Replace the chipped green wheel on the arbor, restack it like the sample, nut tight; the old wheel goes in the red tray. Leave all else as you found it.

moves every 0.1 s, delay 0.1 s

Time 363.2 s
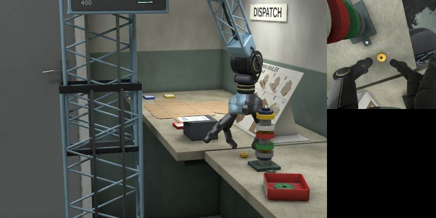C512 R568613657500600500403500523047t500464676i530625657m500534678r470625657e517451612

R501513499t500506499i500496503m500491498r500496503
R501515499t500501500i500499500m500498500r500500501
R500512500i500501499m500501500
R499510500m500504501
R500507500
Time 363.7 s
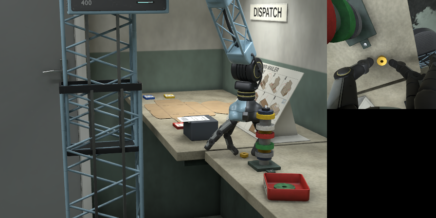C512 R568620657500600500403500523042t500466675i530624657m500531677r470624658e518455613

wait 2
Rt500499501
hold
Rm500501501
hold
Rt500501500m500499500
Rt500505500m500496500
Rt500508500m500492500
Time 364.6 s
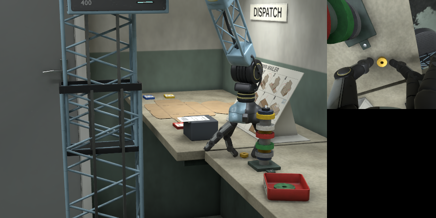C512 R568621657500600500403500524042t500466676i530625656m500532678r470624657e518456613

Rt500511500m500489500
Rt500505500m500496500
R499502500t500507498i500496503m500490497r500498502
Rt500513496i500493506m500481493r500494505
Rt500518494i500493506m500474490r500493506
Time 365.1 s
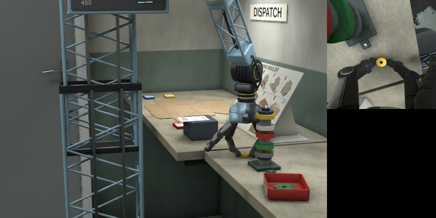C512 R569621657501600500403501523026t500473675i530623658m500522677r470623658e518456613

Ri500492506m500477491r500492506
Rt500518494i500492506r500492506
Rt500517494i500492506r500492506
Ri500492505r500492505
Ri500492505m500477491r500492505
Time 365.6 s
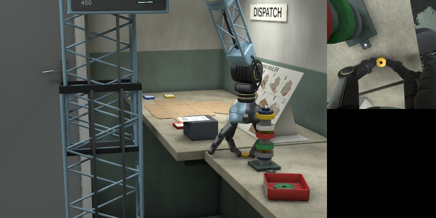C512 R569621657501600500403501523023t500475675i530610668m500521677r470610668e518456613

R498500501i500492505r500492505
R498493501i500492505r500492505e496497497
R499484500i500492504r500492504
R500470499i500493503r500494503
R500459499i500495502r500495502
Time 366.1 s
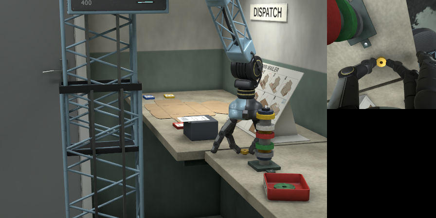C512 R568614657500600500403500523023t500475675i530598675m500521677r470599675e517451612

R501452498i500496502r500496502e488460496
R501448497e485458496
R501446495e483456497
R503445493e482456499
R505447490e479460498
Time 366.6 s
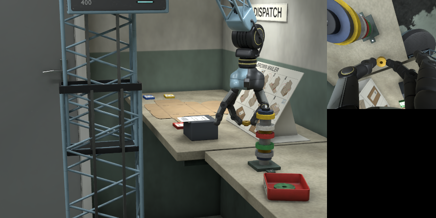C512 R569586655501600500403501523023t500475675i530594677m500521677r470595676e509428611

R507449486500501500500e478465498
R509457481500503500500
R510467477501504501500
R513479473501504501500
R515489469500504500500
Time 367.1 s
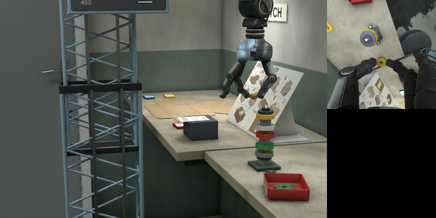C512 R573566646500600500404500528023t500475675i530594677m500521677r470595676e500415610

R515496469500504500500e493509492
R514499470500504500500
R510504477
R506507487
R502505495
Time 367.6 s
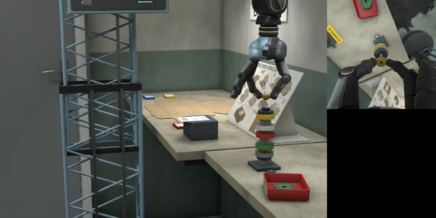C512 R580566631500600501406500533023t500475675i530594677m500521677r470595677e497420607

hold
hold
hold
hold
R499503501
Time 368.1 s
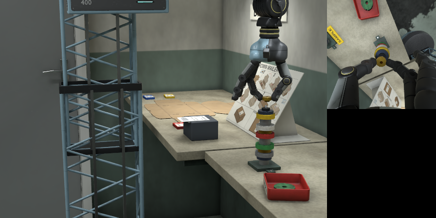C512 R580567630500600500406500533023t500475675i530594677m500521677r470595677e497420607

R497506501
R498507501
R499505501
R500505501
R500504500500502500500
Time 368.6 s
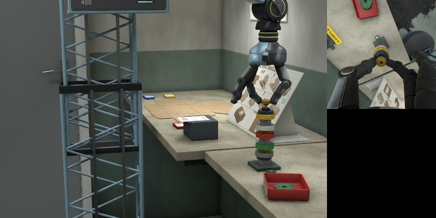C512 R580570631500600500406500533023t500475675i530594677m500521677r470595677e498422607

R500502500500511500500
R500501500500522500500
R500501501499534500500e520477521
R500501501499542500500e529468532
R501501501500545500500
